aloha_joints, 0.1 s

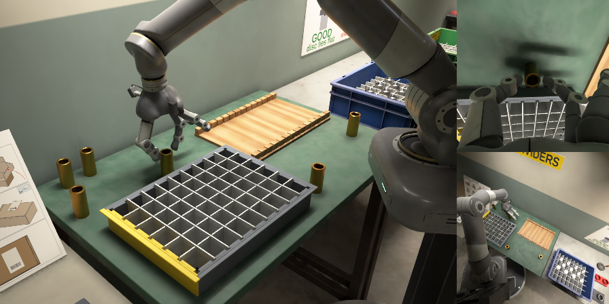R joints -1 43 -18 85 -10 66 93, 655 -143 934, -7 -8 -100, -61 -78 10, 39, tips 0 -33 176, 30 125 157, 0 30 178, -30 124 157. Torso joints 767. Base. Camera 433 822 1501, 5 -86 -51, -100 -7 2
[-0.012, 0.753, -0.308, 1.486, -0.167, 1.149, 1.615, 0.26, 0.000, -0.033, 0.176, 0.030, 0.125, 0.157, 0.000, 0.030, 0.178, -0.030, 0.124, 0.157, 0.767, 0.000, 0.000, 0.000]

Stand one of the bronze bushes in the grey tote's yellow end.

[-0.012, 0.761, -0.307, 1.493, -0.157, 1.129, 1.621, 0.20, 0.000, -0.028, 0.176, 0.030, 0.125, 0.157, 0.000, 0.025, 0.178, -0.030, 0.124, 0.157, 0.768, 0.000, 0.000, 0.000]
